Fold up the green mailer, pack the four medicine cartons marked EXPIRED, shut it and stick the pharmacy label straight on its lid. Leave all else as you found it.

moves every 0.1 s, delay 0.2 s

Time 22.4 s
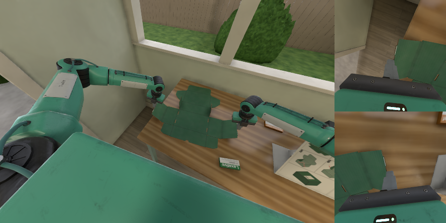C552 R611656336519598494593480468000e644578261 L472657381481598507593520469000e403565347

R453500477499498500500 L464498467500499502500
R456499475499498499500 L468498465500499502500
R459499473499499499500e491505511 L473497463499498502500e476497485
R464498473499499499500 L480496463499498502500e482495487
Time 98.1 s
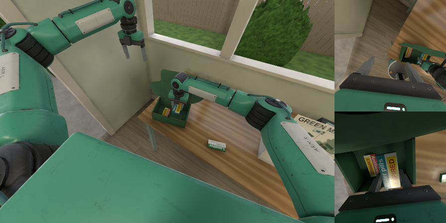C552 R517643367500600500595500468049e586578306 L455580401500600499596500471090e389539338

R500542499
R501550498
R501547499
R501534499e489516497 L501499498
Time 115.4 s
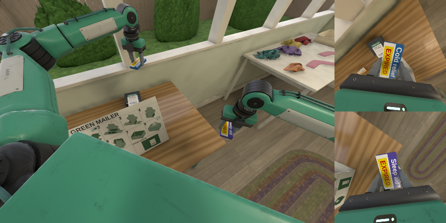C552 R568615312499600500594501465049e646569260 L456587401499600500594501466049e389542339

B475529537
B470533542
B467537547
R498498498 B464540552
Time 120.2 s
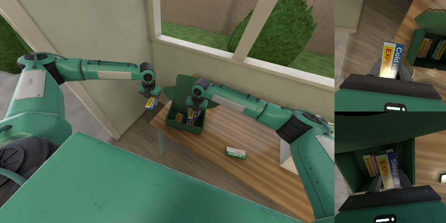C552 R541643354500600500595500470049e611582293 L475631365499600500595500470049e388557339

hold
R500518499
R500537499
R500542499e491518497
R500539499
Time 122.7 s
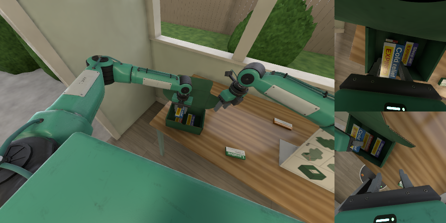C552 R573611343482598508587512548051e641568268 L519645359499600500595501470049e430566354

R513492525508475504500
R506501533509477503500e491502513
R500505532508483502500
R499505527507487501500
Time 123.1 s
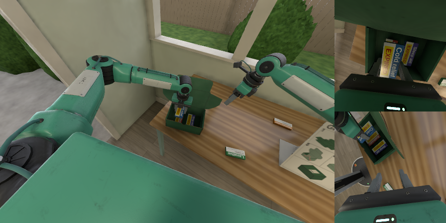C552 R580607353473596511562509578051e641568268 L519644359499600500595501470049e430566354

R498505521505489501500
R498504517504491501500
R499502510503496500500
hold
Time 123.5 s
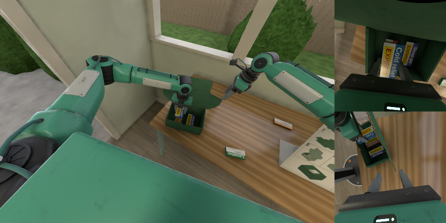C552 R580609363469594513547504588051e637570273 L519644359499600500595501470049e430566354

R500499499501500500500
hold
hold
hold
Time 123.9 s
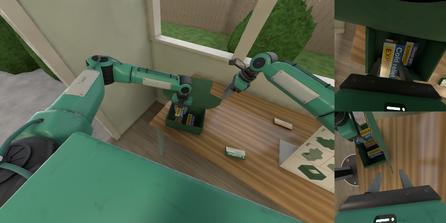C552 R580609364469594514547502588051e637570274 L519644359499600500595501470049e430566354

hold
R498499499
L498500499
R498499499
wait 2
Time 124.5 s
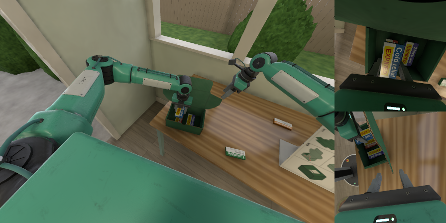C552 R579609364469594514547502588051e636570274 L519645359499600500595501470049e429566354

hold
L499518500
L499537500
L499544499
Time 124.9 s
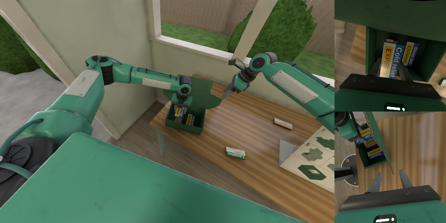C552 R579609364469594514547502588051e636570274 L519645359500600500595501470049e429566354

L499539499e507520497
L499529499e507513498
L499517499500500499503
L499508499
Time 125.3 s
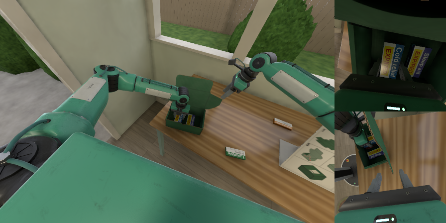C552 R579609364469594514547502588051e636570274 L519664359499600500595501470049e432575353

L499501500500500500511
L500499499
L500495499
L500476499
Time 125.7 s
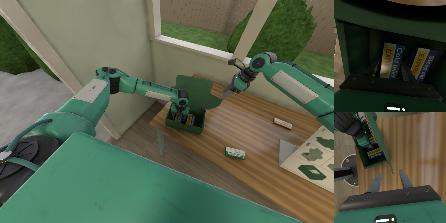C552 R579609364469594514547502588051e636570274 L518667359499600499595500470062e433577352

L499456499
L494448499500502500500e487474503
L487448500500505499497e483470502
L474451501500512498500e469472498
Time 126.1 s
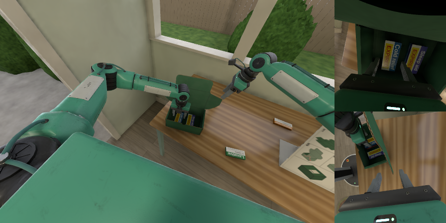C552 R579609364469594514547502588051e636570274 L518652359500600500595500469062e429570353

L461454501499518498500
L455457503499522497497
L455460506500524495500
L461463511501526494497
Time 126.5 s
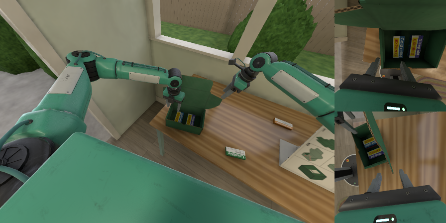C552 R579609364469594514547502588051e636570274 L506633360503600499587497451056e416560352

L468465515501528493500
L472467517501530492496e468491483
L474469518502530491500e471492483
L481474520503529491500
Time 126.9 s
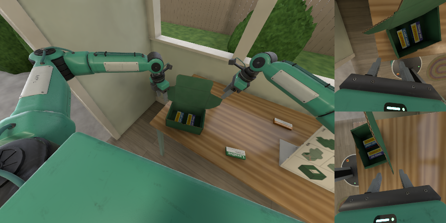C552 R579609364469594514547502588051e637570274 L490617366513599497560490420049e396555344

L491482523503527492500
L504492528504524493500
L514501530505522493500
L518505526505518494500
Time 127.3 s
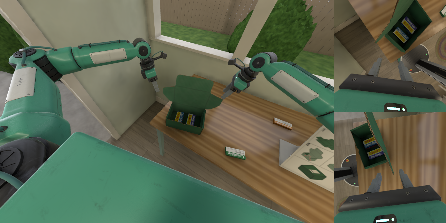C552 R579609364469594514547502588051e637570274 L484608376524597493520488403049e387553339

L516505521505513495500
L513505516504511496500e516503509
L511503513504509497500
L507501507
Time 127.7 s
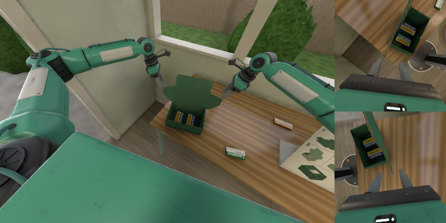C552 R579609364469594514547502588051e637570274 L491611388531595492492494401049e394556343

L502500501501501499500
hold
hold
hold
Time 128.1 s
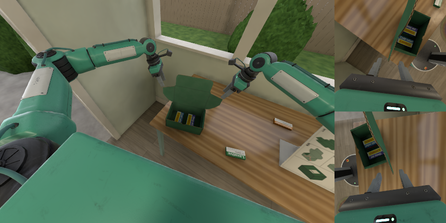C552 R579609364469594514547502588051e636570274 L492611390533594493487497401049e396557344

hold
hold
L501499498
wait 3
R497510500500500500493 L505510497500500500495
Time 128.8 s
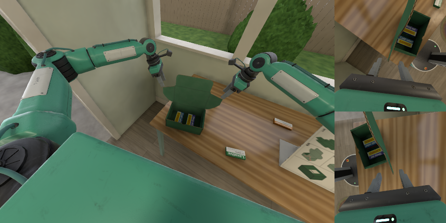C552 R579609364469594514547502588051e637570274 L493611390533594493487497401049e396557344

R493521502500500500486 L509521495500500500488
R491528503 L511527495
R491527503500500500489 L510526496500500500489
R492520500 L507520496
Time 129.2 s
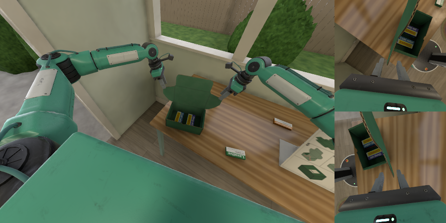C552 R577615365469594514547502588037e636572274 L495617389533594493487497401037e397559345

R495510498500500500487 L503510496500500500487
R497503495 L501503495
R498500494501500500487 L500500495500500500486
R499499495 L499499495
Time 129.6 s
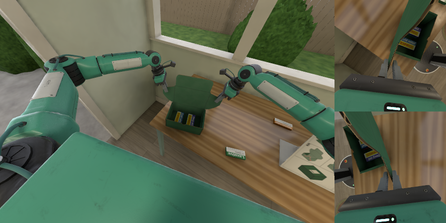C552 R574623365469594513547503588013e633577275 L498625387533594492487496401013e399563345

R499499495500503500500 L498499495500497500500
R495499493499514499500e503497497 L500499491500486501500e496494499
R492499489499526499500e505496495 L501499486500474502500
R489499487499532498500 L502499484500468503500
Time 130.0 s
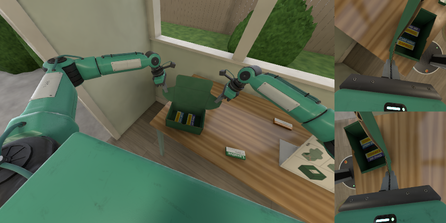C552 R573623364469594515550502586002e634577274 L498625386533594494492496400002e398563345

R488499488498533498500 L503499484500467503500
R487500491498533498500 L506499484500467503500
R486500492499532497500 L508500485500468503500
R485501492499532497500 L509500485500468503500
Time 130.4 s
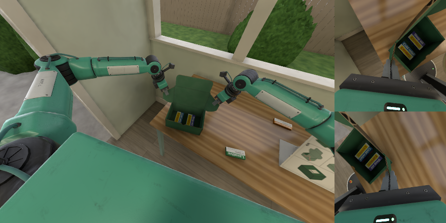C552 R569623359481595526585503553002e637577272 L498625380530595510539497408002e395560344

R484501493499532498500 L509501485500468503500
R483502494500532499500e483502519 L510502485500468502500e524499510
R483504495500532499500 L512503486500468501500e525501511
R483505496501531500500 L512504486500469500500e529505511
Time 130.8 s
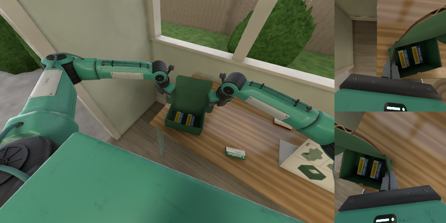C552 R563623357498595532600501505002e633578276 L502625374520595524578499438002e399560346

R482507495503530501500 L511507485502470498500e528506510
R485514488511520499500 L506514481509479494500e514513504
R487523481519510497500 L500522477517489492500
R489531478525503495500 L496530476523497491500
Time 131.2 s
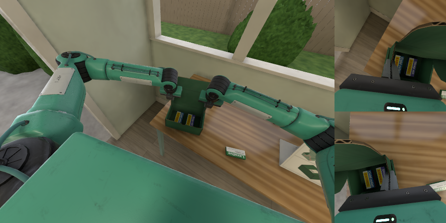C552 R556625354517590540591502458002e625581283 L506626368509590542598498482002e410562350

R491537479527500494500 L495536478525500490500
R494542484528498493500 L496541482527502490500
R495541489525497493510e494534485 L497539487525502491510e507544491
R497527493514497495508e496518492 L498525491514502496508
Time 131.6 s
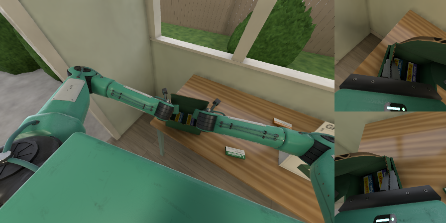C552 R553638347527561574590510458003e625596277 L504640361521562576598490482002e409579348

R499512497501497497520e500502498 L499509495503503502518
R501503498496497497500 L499499498499503504500
R501501496495497497500 L497498497499503504500
R498495487496497497500 L495492488501503504500
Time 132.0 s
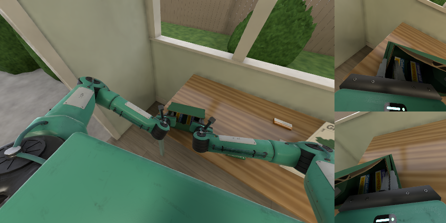C552 R553644344528548583592509463002e624600274 L503646358524551583597490477022e411585346

R495487479499497497500 L492486479502502503500
R495486478500498498500e502497500 L492486478502501502500
R496489481500499498500e500497502 L493489482502501501500
R496491486e499499502 L495491487502501501500
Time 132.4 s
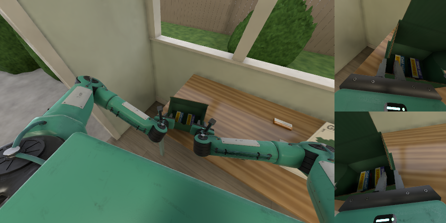C552 R551641338527550583594504467023e625599274 L501642352525551582596495474022e409584346

R497493489501500499500e499500501 L496493489
R498496493501500499500
L500498497501500500500
L500499499
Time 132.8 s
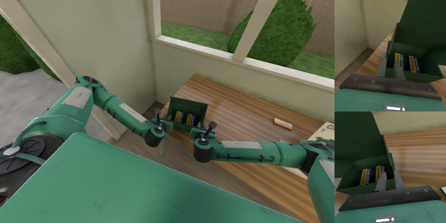C552 R550638332527548583595502467023e625598274 L499639346526550583596497472022e409584345

hold
hold
hold
R520494496488494500500 L500499503515500497503
R538487493476487499513e549451472 L500499506529500493507e505532490
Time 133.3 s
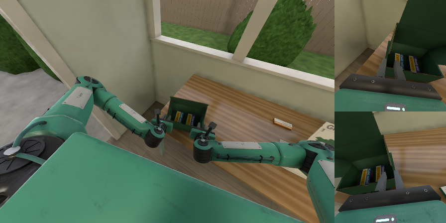C552 R550638332528548583594502467023e625598275 L499639346526549583596497472022e409584345

R541478498473483496500e546435474 L500498504533500492500e498543481
R533471506473479492519 L499498504532500492500e493542477
R526464514473475489500 L499498508523500494500e492529481
R522461519473473487517 L501498512514500496500e493517488
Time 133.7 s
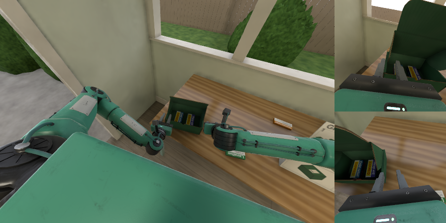C552 R563631332516572568599490488046e639581267 L498638349528511595596500472029e409595342

R517462521474473489500e498452508 L503498515e496506495
R511465521475472492509 L505498517502501500500e500497502
R502470521476469496500 L506497518e502493505
R492476520476469501509 L505498517500500500489e503494504
